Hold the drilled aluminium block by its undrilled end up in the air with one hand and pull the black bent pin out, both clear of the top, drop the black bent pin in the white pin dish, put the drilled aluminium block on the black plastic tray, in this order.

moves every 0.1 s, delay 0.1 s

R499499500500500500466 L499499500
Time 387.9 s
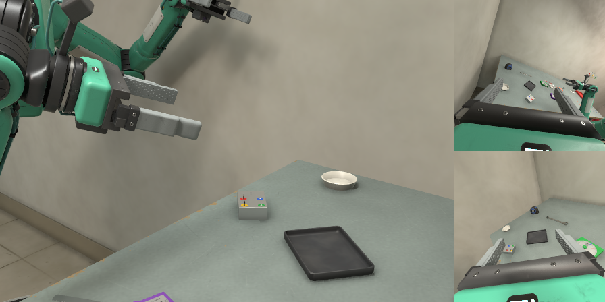C520 R488545398589532533532510406110e395606400 L503524543554514417424467445110e423574641

R499500500500500501500
R500503501500501503500
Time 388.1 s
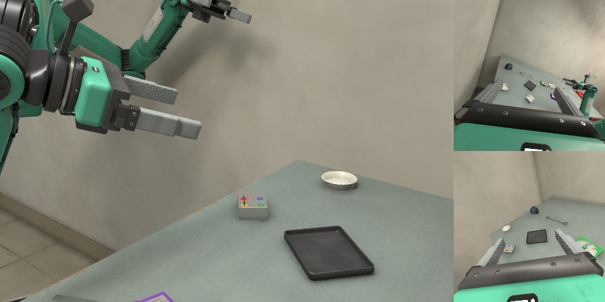C520 R488545398589532533532511406098e395606400 L503524543554514417424466445110e423574641

R502507501499503507500 L498499501
R503512500498504511500
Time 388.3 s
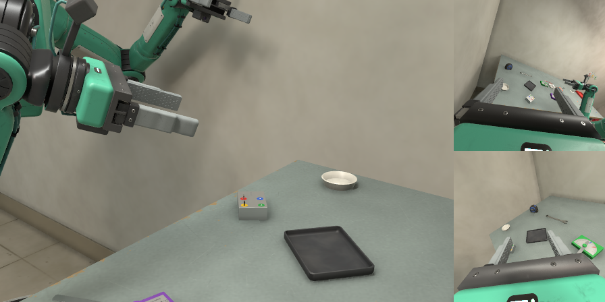C520 R489546398588535532530512405076e395605399 L503524543554514417424466445110e423574641

R504516500498505514500
R505518501498506516500
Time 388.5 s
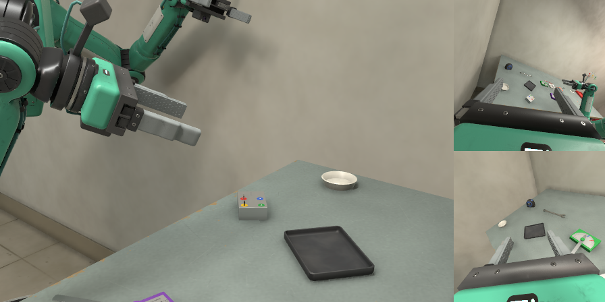C520 R490549398585544529526513404076e394603396 L503524543554514417424466445110e423574642

R505519501498506517500
R504519501498507517500
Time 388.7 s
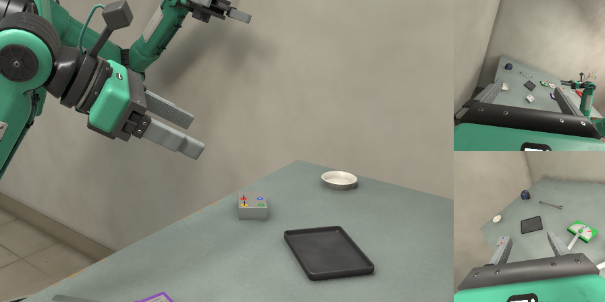C520 R491554398580555524519514403076e393600392 L503524543554514417424467445110e423574642

R504518502498507516500
R504518503498507516500
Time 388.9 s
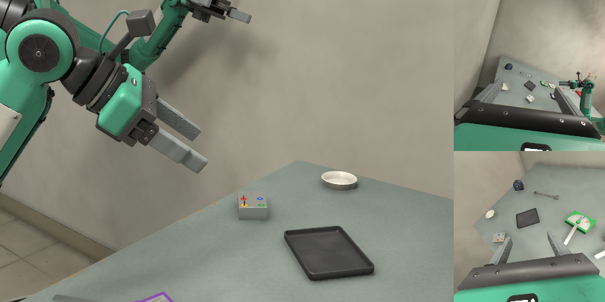C520 R493559398572567518510515402076e394593385 L503524543554514417424466445110e423574642

R505517506499508516500
R505517509499509516500e513475476
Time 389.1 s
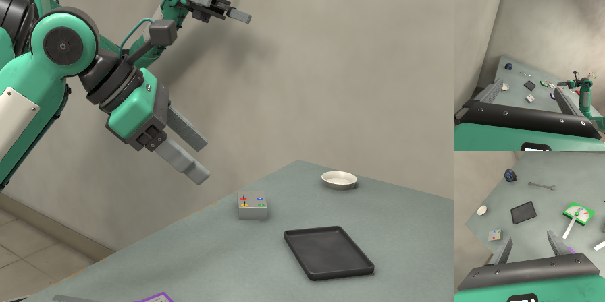C520 R494562399566574515505515401076e395591382 L503524543554514417424466445110e423574642

R505516513499511515500e511466471
R506514517499512514500e516464471
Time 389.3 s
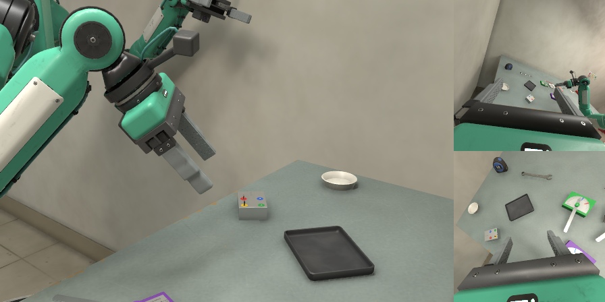C520 R496566401558581510495515401076e398586377 L503524543554514417424466445110e423574642

R507513522500512512500e526468478
R507511525501514511500e529461476
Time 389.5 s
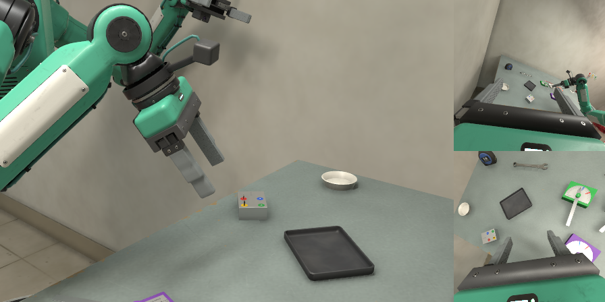C520 R498571406548588503482513403076e404575369 L503524543554514417424467445110e423574642

R508510529501515510500e534453476
R508509533500516508500e542452481
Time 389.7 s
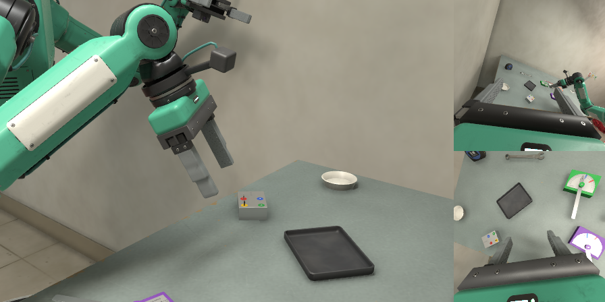C520 R500573412540591498470512405076e411564363 L503524543554514417424467445110e423574641

R508506535500516506500e547451486
R507505536501515505500e550438490
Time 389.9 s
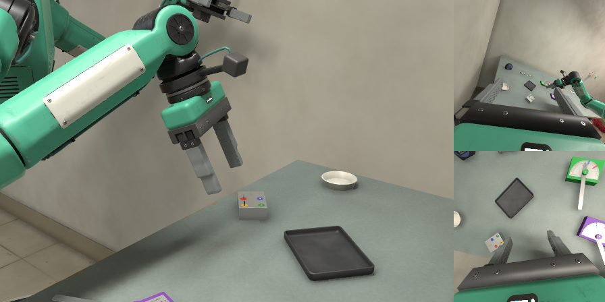C520 R501575418536593494460510409076e416559361 L503524543554514417424467445110e423574642

R507503534501514504500
R505501527501512502500
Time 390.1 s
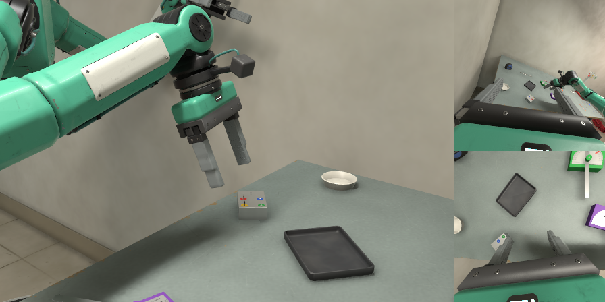C520 R503576425532594490450508414076e427546359 L503524543554514417424466445110e423574642

R503500522501510501500e535408509
R503500521501509501500e536413521
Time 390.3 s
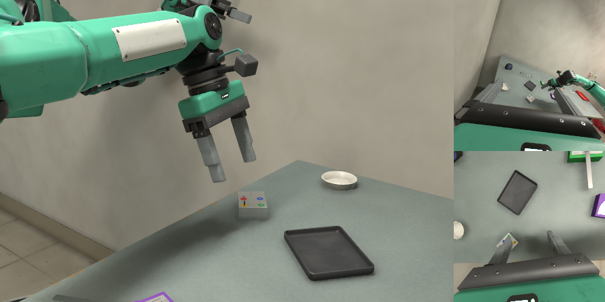C520 R505577430530595487442507419076e437526358 L503524543554514417424466445110e423574642

R505500527501511501500e542423532
R507501536502514502500
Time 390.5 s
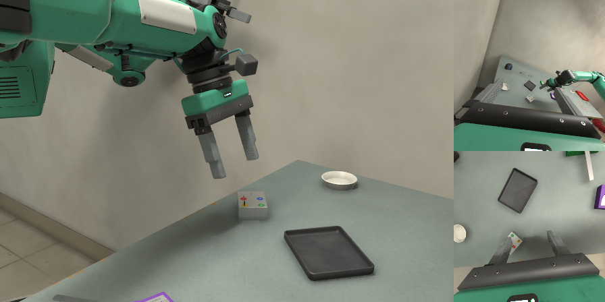C520 R505577435528595485436506424076e444506362 L503524543554514417424467445110e423574642

R508502542501516502500
R509502544501517502500
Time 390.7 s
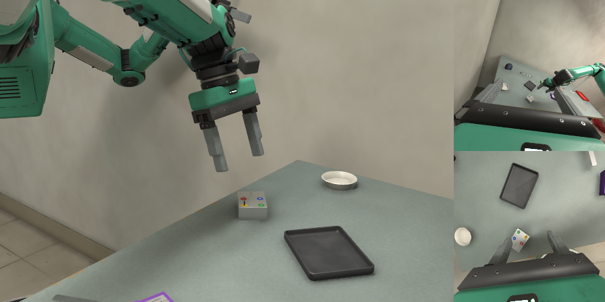C520 R507578443524595482427506432076e455492372 L503524543554514417424467445110e423574642

R508503543501518502500
R506504538501518502500
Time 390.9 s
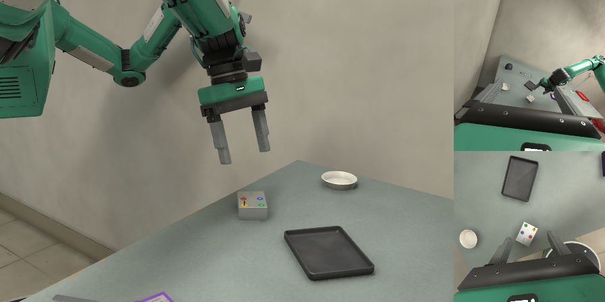C520 R510579452520596479419504442076e467483385 L503524543554514417424466445110e423574642

R505506531502518502500
R504509523502518501500
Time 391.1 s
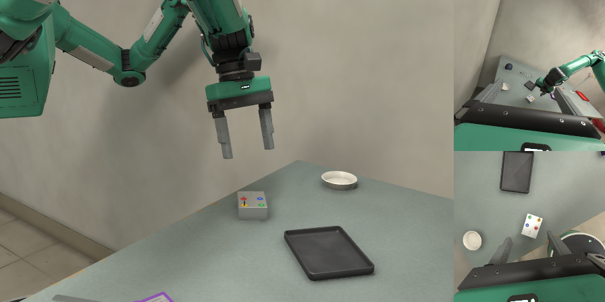C520 R511581460515596476411503454076e476479396 L503524543554514417424466445110e423574642

R503512513501517501500
R501514505501517501500
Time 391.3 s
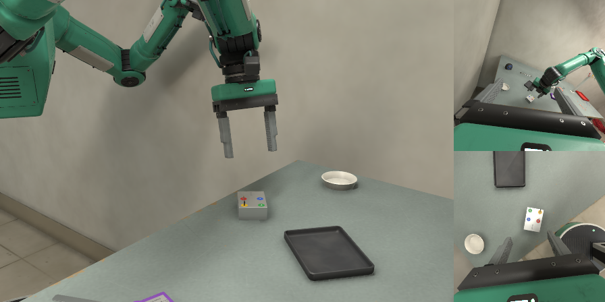C520 R512583464511596475406502467076e480479403 L503524543554514417424467445110e423574642

R500515499501517501500
R499515495500516501500
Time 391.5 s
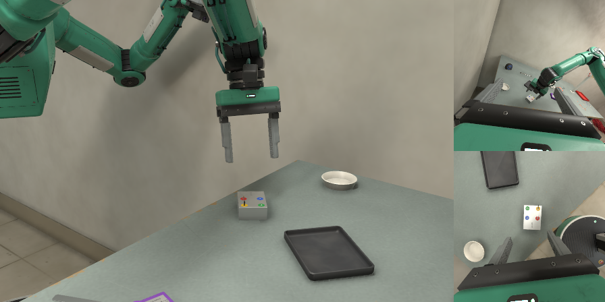C520 R513588465506597474401501483076e484481407 L503524543554514417424466445110e423574642

R499512494500513501500e506511500
R499508496500509500500
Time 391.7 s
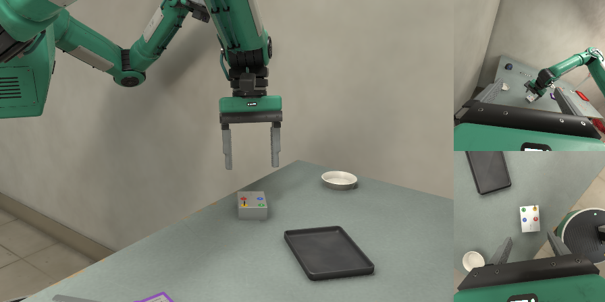C520 R513590464503596474400500492076e485482407 L503524543554514417424467445110e423574642

R498504497500505500500
hold
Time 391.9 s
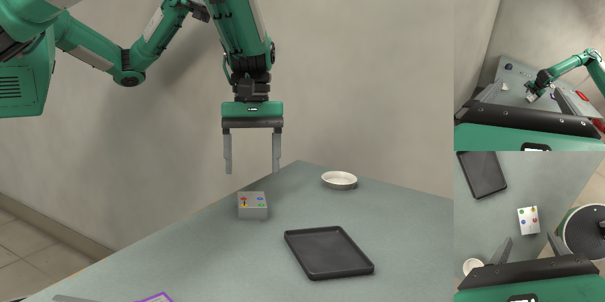C520 R512592463501596474400500498076e486484407 L503524543554514417424466445110e423574642

R499499500
hold
hold
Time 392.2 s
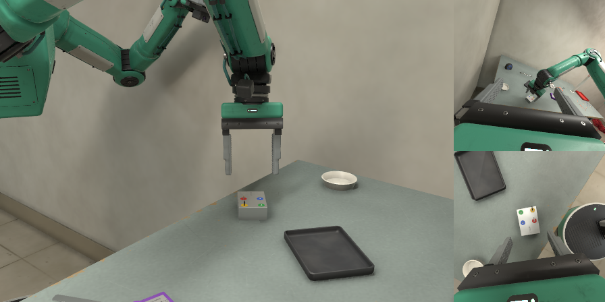C520 R512592463501596474400500498076e486484407 L503524543554514417424466445110e423574642

hold
hold
R498498500
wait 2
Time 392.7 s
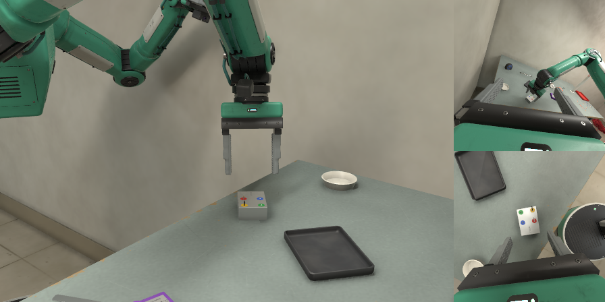C520 R512592463501596474400500498076e486484406 L503524543554514417424466445110e423574642

hold
R499506499
R498514497
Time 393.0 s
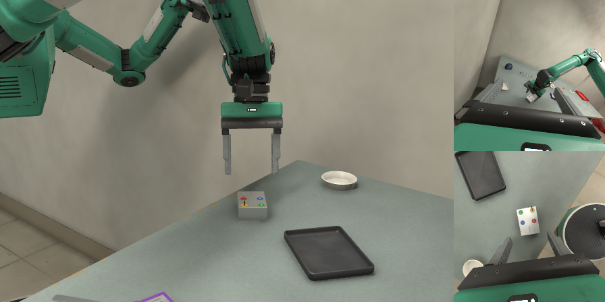C520 R512592463501597474400500498076e486484407 L503524543554514417424466445110e423574642

R498522495
R498527494
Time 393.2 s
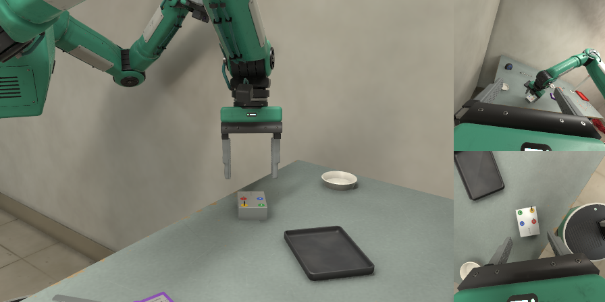C520 R512595462501596474400500498076e486485407 L503524543554514417424466445110e423574642

R499523495
R499515497
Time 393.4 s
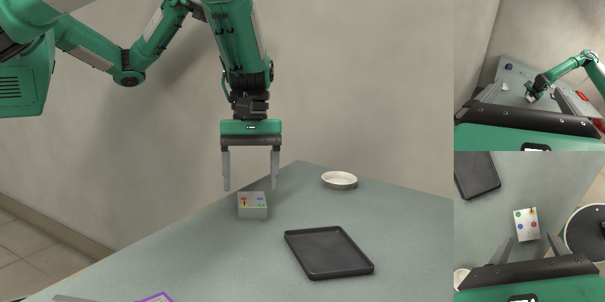C520 R512601461501596474400500498076e488488408 L503524543554514417424466445110e423574642

R498507498
hold
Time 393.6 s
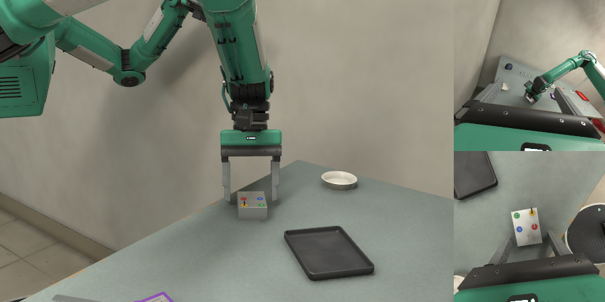C520 R512605460501596474400500498076e489490408 L503524543554514417424466445110e423574642

hold
R500499501500500500460
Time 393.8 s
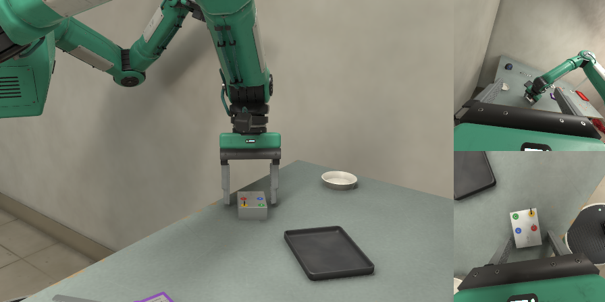C520 R512605460501596474400500498076e489490408 L503524543554514417424466445110e423574642

R500499501500500500460
R499499500500500500460
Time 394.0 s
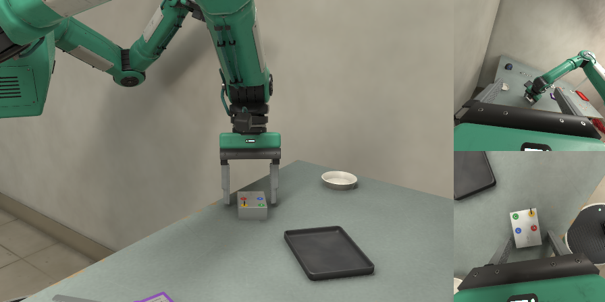C520 R512605460501596474400500498075e489490408 L503524543554514417424467445110e423574642

R498498500500500500460
R498499500500500500490
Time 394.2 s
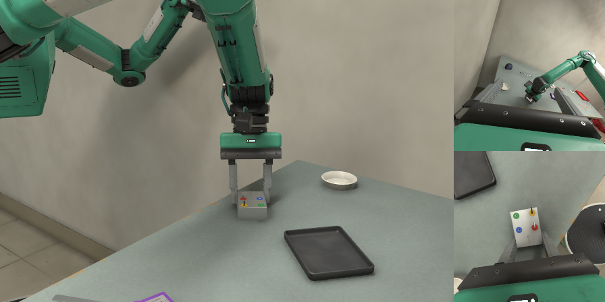C520 R512605460500596474400500498050e489490409 L503524543554514417424466445110e423574642

R499498500500500500490
R499499500500500500490
hold
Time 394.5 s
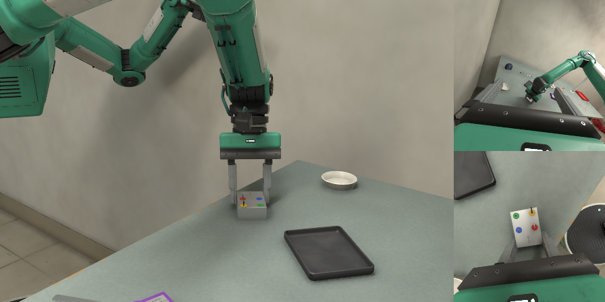C520 R512605460500597474400500498050e489490408 L503524543554514417424466445110e423574642

hold
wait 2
R499492500 L500500498500501499460
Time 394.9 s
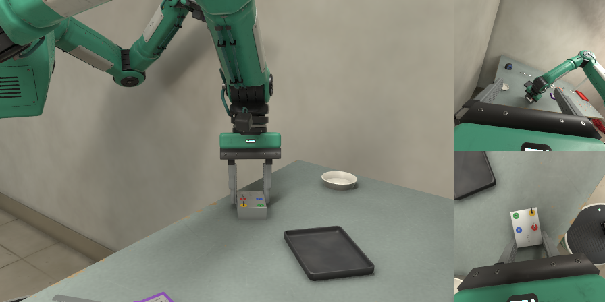C520 R512605460500596474400500498050e489490409 L503524543554514417424466445110e423574642

R499484500 L500501496501502499460
R500474500501497500500e491492491 L500501496502502499460
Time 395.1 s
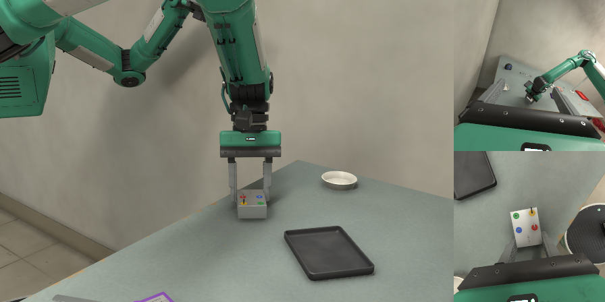C520 R512603460500597474400500498050e489489408 L503524542553514416423467446091e423574641

R500469501502493500500e488490487 L500501496502502498460
R500476501502488500500e489492488 L500502494502503498460
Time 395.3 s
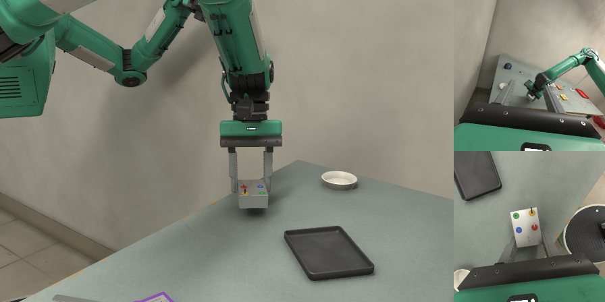C520 R512598460501597475400500495050e487487406 L504525541552515416422469446052e424574641

R501487502503484500500 L501503492502503498479
R502494502503482500500 L504505490503504497500
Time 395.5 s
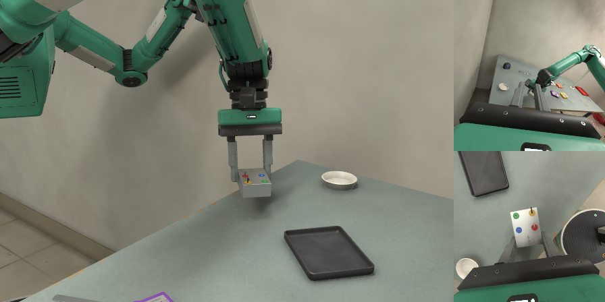C520 R512593460504598478402500481050e483485401 L504525539550515415420471448020e426574640

R501495502504482500500 L504505488504506497500
R500495502503482499500 L503505488504506497500
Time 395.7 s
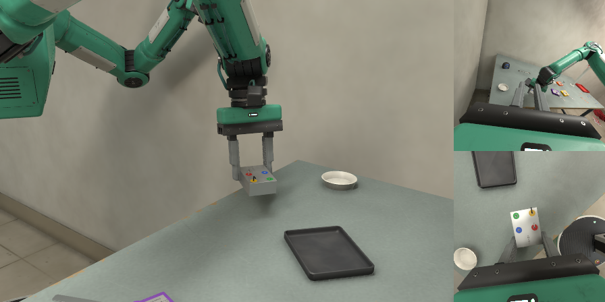C520 R513593461506598481404501470050e482485400 L505527537547516413417474450020e427574639

R500495502503483499500 L503505487504506496500
R501495502503483499500 L504507487504506496500
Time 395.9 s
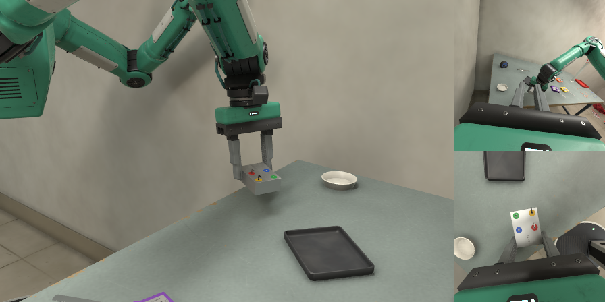C520 R513592461510598486411503455050e480486397 L506528534543518411414479454020e430573636

R501495502503482498500 L504507487504506496500
R501495502502482498500 L504506487504507496500
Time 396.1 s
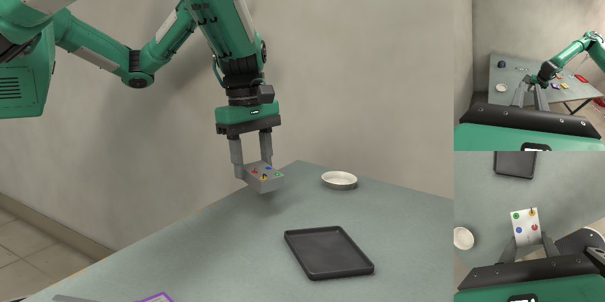C520 R514591461512599489416504446050e479486395 L507530532540519410412482457020e431573635

R500495502502482498500 L504506487505507496500
R500495502502482497500e494506489 L504506487505506496500
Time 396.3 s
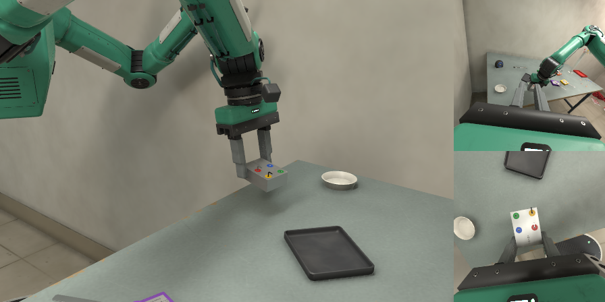C520 R514590462515599493424506435050e477486393 L508531528536521409409486461020e434573633

R500495502502482497500e494507489 L504506487504506496500
R501495502502482497500 L504506486504506496500
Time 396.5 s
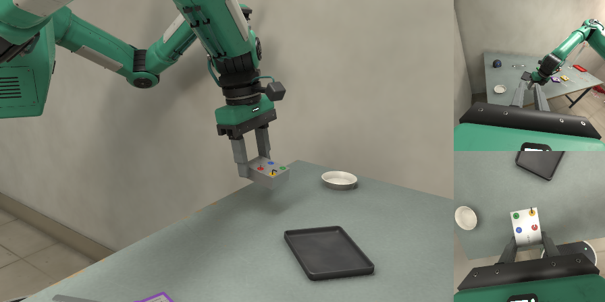C520 R514590462518598497434509425050e475487390 L510533525532523408407490465020e436572630

R501495502501482497500 L504507487505506496500
R501494502501483496500 L504506488504507496500
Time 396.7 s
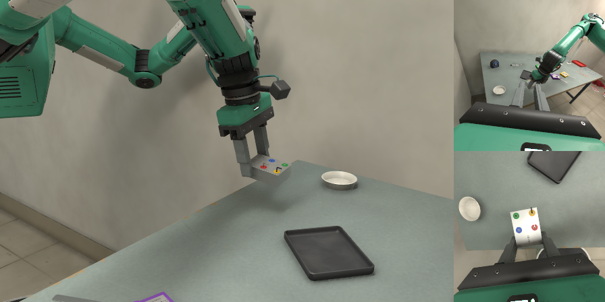C520 R515589462520598501446512417050e474488388 L511534522528525407405494469020e439572628

R500494503501483495500 L504507488504507496500
R500495503501483495500 L504506487504506496500
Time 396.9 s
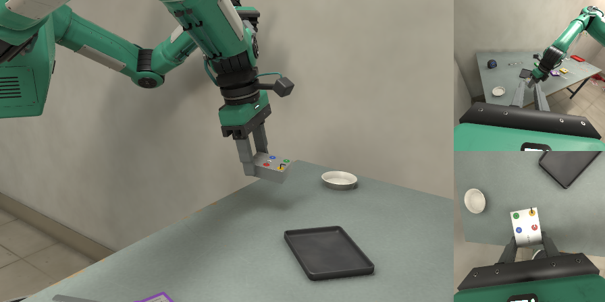C520 R515588463522597504458514410050e472489386 L512536519524527407403498475020e441571625

R501495502500482495500 L504506487505506496500
R500494502500482495500 L504506488505506496500
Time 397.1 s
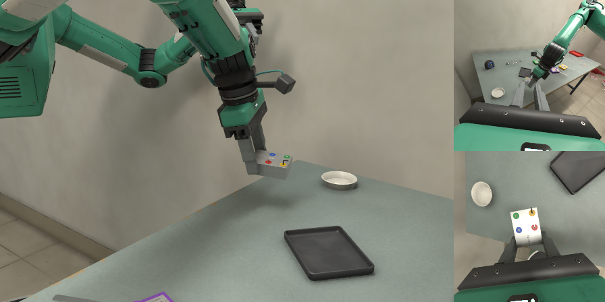C520 R516588463525596508471516406050e470490384 L513538516521530407402501479020e444570622

R500494502500483495500 L504506488504506496500
R500494502500483494500 L504506488504506496500
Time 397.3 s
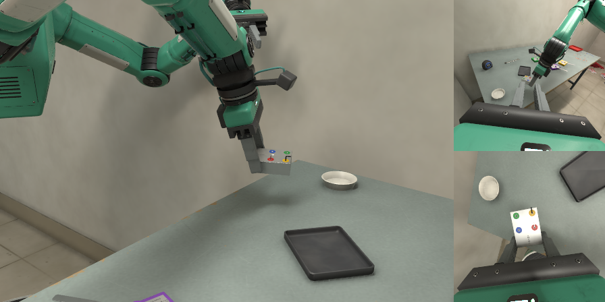C520 R516587464527595512485517403050e468490382 L514539513517533407401505484020e446569620

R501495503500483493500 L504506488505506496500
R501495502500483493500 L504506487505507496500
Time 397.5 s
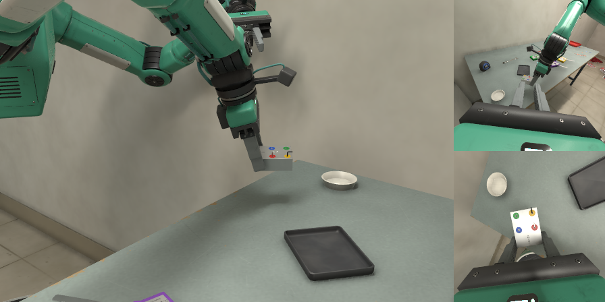C520 R516586464530594516499517401050e467491380 L516541510513535407401509489020e448568617

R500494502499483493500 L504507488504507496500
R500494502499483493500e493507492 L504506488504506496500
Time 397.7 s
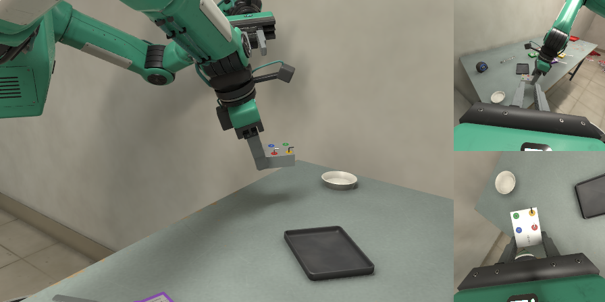C520 R517585464532593520512516402050e465492378 L517543507509538408401512495020e451566614

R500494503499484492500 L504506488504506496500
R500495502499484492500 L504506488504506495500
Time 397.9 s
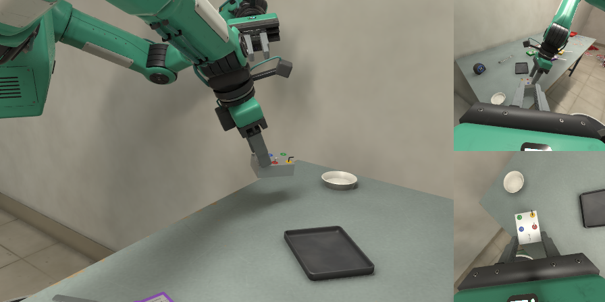C520 R517584465535591523526515405039e463494376 L518544505506541409401515500020e453565611

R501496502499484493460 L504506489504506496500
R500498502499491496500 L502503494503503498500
